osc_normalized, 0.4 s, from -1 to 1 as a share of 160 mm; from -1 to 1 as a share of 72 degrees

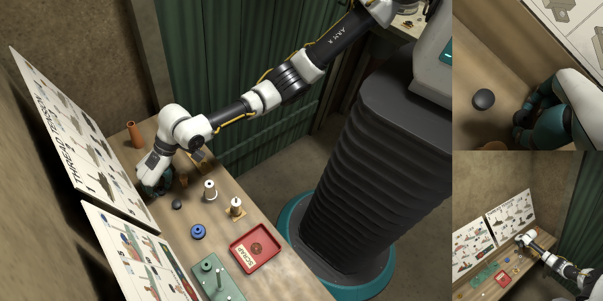R 569 -417 18, 0 0 -100, 100 1 0, 13, tips 15 25 125, 15 64 125, 7 44 74, -10 40 65, -21 39 59. Base. Camera 727 17 774, -41 -43 -80, -71 71 -1

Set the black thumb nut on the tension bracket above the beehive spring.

[0.004, -0.001, 0.125, 0.001, 0.001, 0.014, 1.00, 0.005, 0.039, -0.009, 0.006, -0.024, -0.008, 0.000, 0.001, -0.027, 0.000, 0.000, -0.028, 0.010, 0.000, -0.027, 0.000, 0.000, 0.000]
